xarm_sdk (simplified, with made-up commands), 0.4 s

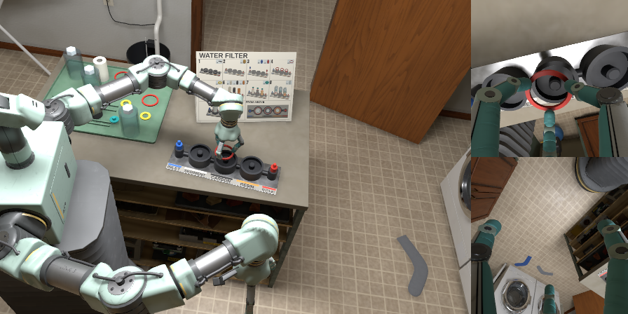R 600 -284 320, 0 0 -100, 0 100 0, 142, tips 0 -82 147, 71 41 147, -71 41 147. L 590 330 97, -2 0 -100, 100 1 -2, 56, tips 0 33 147, 33 -19 147, -33 -19 147. Base. Camera 455 -686 1321, 11 62 -78, 99 -6 9
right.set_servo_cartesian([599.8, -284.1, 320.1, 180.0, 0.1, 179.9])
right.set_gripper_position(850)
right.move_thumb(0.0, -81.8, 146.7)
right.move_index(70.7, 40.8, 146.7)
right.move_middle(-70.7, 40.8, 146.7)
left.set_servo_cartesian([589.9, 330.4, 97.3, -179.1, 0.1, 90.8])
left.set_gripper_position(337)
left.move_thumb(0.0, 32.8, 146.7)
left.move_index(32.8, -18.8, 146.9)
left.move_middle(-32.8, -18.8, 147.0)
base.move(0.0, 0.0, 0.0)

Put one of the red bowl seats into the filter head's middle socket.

right.set_servo_cartesian([599.6, -284.1, 320.2, 180.0, 0.1, 179.9])
left.set_servo_cartesian([598.7, 322.1, 77.3, -180.0, 0.0, 90.8])
left.set_gripper_position(249)
left.move_thumb(0.0, 23.4, 144.2)
left.move_index(20.2, -11.3, 143.5)
left.move_middle(-19.6, -11.4, 143.1)
base.move(-0.2, 0.1, 0.0)
